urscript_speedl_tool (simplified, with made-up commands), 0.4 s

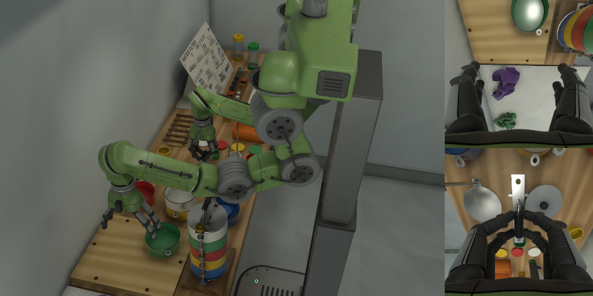R -79 1097 1300, 0 100 0, -97 0 24, 10, tips 18 -13 146, 18 13 146, -18 13 146, -18 -13 146. L -264 973 846, -1 100 0, 97 1 -26, 126, tips 19 74 147, 18 -74 147, -18 -74 147, -18 74 147. Base. Camera 1224, 0 63 77, 100 1 0

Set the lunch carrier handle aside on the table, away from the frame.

right: speedl(in_tool([0.016, 0.246, -0.028, 0.00, 0.00, 0.00]), a=5)
right: rq_move(255)
right: set_thumb([0.000, 0.000, 0.000])
right: set_index([0.000, 0.000, 0.000])
right: set_middle([0.000, 0.000, 0.000])
right: set_ring([0.000, 0.000, 0.000])
left: speedl(in_tool([0.000, -0.001, 0.000, 0.00, 0.00, 0.00]), a=5)
left: rq_move(0)
left: set_thumb([0.000, 0.000, 0.000])
left: set_index([0.000, 0.000, 0.000])
left: set_middle([0.000, 0.000, 0.000])
left: set_ring([0.000, 0.000, 0.000])
set_base([0.000, 0.000, 0.000])
